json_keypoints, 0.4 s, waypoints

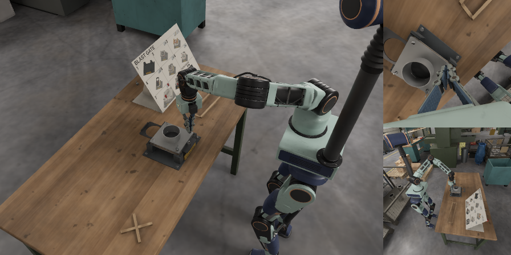R 497 134 101, 1 0 -100, -60 -80 0, 2. Base. Camera 6 1011 1140, 33 -61 -72, -88 -47 -1
{"arm": {"points": [495.7, 134.2, 221.2, 503.3, 142.7, 101.3, 490.1, 125.0, 101.2]}, "base": [0.0, 0.0, 0.000]}

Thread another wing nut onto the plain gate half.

{"arm": {"points": [494.5, 135.9, 216.5, 504.8, 165.0, 96.4, 485.6, 106.0, 96.5]}, "base": [0.0, 0.2, 0.000]}
